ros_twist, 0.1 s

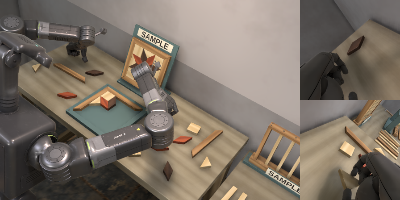R 604 -236 57, 10 2 -100, 21 -98 0, 17, tips 18 25 107, 17 68 108, 6 46 63, -10 42 56, -22 42 51. L 621 297 48, 6 -1 -100, -14 -99 0, 25, tips 16 -19 106, 16 -75 107, 6 -43 74, -10 -40 66, -21 -39 59. Base. Camera -311 -770 1074, 62 41 -67, 63 -77 10

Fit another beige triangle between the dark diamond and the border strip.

right_twist: {linear: {x: -0.052, y: 0.106, z: -0.002}, angular: {x: -0.01, y: -0.02, z: 0.68}}
right_gripper: {position: 0.002}
right_thumb: {thumb_x: 0.000, thumb_y: 0.000, thumb_z: 0.000}
right_index: {index_x: 0.000, index_y: 0.000, index_z: 0.000}
right_middle: {middle_x: 0.000, middle_y: 0.000, middle_z: 0.000}
right_ring: {ring_x: 0.000, ring_y: 0.000, ring_z: 0.000}
right_little: {little_x: 0.000, little_y: 0.000, little_z: 0.000}
left_twist: {linear: {x: 0.099, y: 0.187, z: -0.003}, angular: {x: 0.03, y: -0.01, z: -0.10}}
left_gripper: {position: 0.025}
left_thumb: {thumb_x: 0.000, thumb_y: 0.000, thumb_z: 0.000}
left_index: {index_x: 0.000, index_y: 0.000, index_z: 0.000}
left_middle: {middle_x: 0.000, middle_y: 0.000, middle_z: 0.000}
left_ring: {ring_x: 0.000, ring_y: 0.000, ring_z: 0.000}
left_little: {little_x: 0.000, little_y: 0.000, little_z: 0.000}
cmd_vel: {linear: {x: 0.000, y: 0.000}, angular: {z: 0.00}}
